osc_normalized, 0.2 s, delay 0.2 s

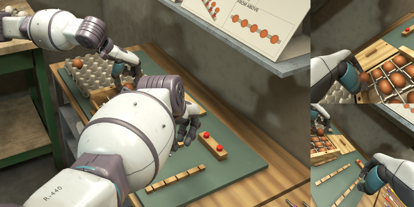R 718 -383 174, 0 0 -100, 96 29 0, 19, tips 21 38 153, 30 78 155, 6 77 155. L 800 29 103, 0 0 -100, -100 9 0, 20, tips 22 -30 153, 23 -86 155, 9 -56 79. Base. Camera 258 -919 801, 47 66 -58, 83 -56 2

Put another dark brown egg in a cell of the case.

[0.000, 0.000, 0.000, 0.000, 0.000, 0.000, 0.67, 0.000, 0.000, 0.000, 0.000, 0.000, 0.000, 0.000, 0.000, 0.000, 0.000, -0.003, -0.026, 0.000, 0.000, 0.000, 0.92, 0.000, 0.000, 0.000, 0.000, 0.000, 0.000, 0.000, 0.000, 0.000, 0.000, 0.000, 0.000]
